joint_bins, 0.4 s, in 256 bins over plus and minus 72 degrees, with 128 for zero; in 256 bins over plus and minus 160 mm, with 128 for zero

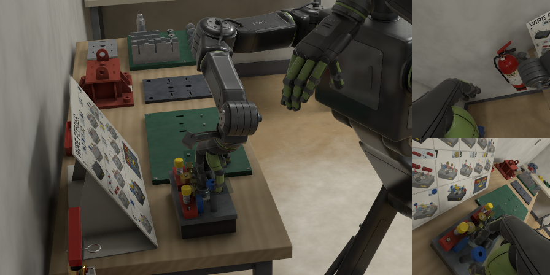R joints 98 -1 -105 72 -86 113 -16, 475 -27 993, -1 2 -100, -7 -100 -2, 31, tips 15 24 124, 24 70 125, 6 70 126, -10 40 66, -22 39 60. L joints 128 54 -80 113 95 -100 60, 403 212 1278, 0 0 -100, -100 0 0, 96, tips 15 12 123, 21 -106 124, 4 -106 125, -13 -107 122, -28 -104 102. Torso joints 448. Base. Camera 1109 1028 1766, -45 -76 -47, -85 53 -4

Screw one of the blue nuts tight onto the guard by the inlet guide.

139 144 120 173 97 96 74 83 128 128 128 128 128 128 128 128 128 128 128 128 128 128 128 128 128 128 128 128 128 128 255 128 128 128 128 128 128 128 128 128 128 128 128 128 128 128 128 128 128 128
